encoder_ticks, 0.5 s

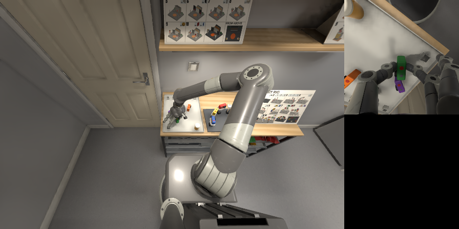R joints 35 62 58 118 123 -57 143, 506 111 71, -3 5 -100, -48 88 5, 18, tips 0 -22 175, 30 96 176, 0 19 177, -30 103 174. Torso joints 880. Base. Camera 11 156 896, 55 -1 -84, -1 -100 0
2450,2752,2705,3388,3448,1401,3677,18,0,-22,175,30,96,176,0,19,177,-30,103,174,880,0,0,2048

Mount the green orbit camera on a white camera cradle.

2550,2749,2776,3386,3504,1316,3474,3,0,-8,170,30,95,176,0,-3,168,-30,108,170,880,0,0,2048
